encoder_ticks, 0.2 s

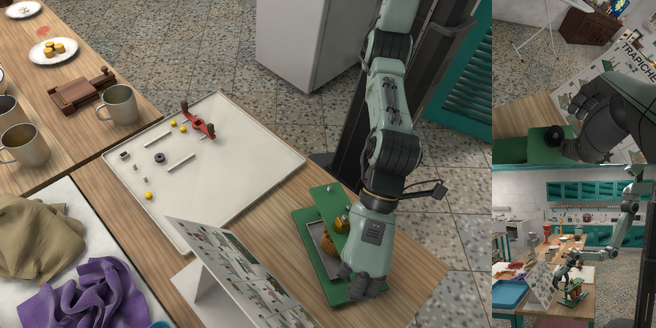R joints -41 19 82 -4 -65 6, 555 421 151, 0 0 -100, 81 58 0, 46, tips 17 23 149, 30 88 149, 8 88 150, -13 48 79. Torso joints 826. Base. Camera 885 491 823, -36 -50 -79, -81 58 0
1583,2265,2986,2008,1312,2111,46,17,23,149,30,88,149,8,88,150,-13,48,79,826,0,0,2048

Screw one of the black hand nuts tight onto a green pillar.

1570,2253,3003,1999,1305,2126,45,23,24,149,31,88,149,9,88,150,-13,49,79,826,0,0,2048
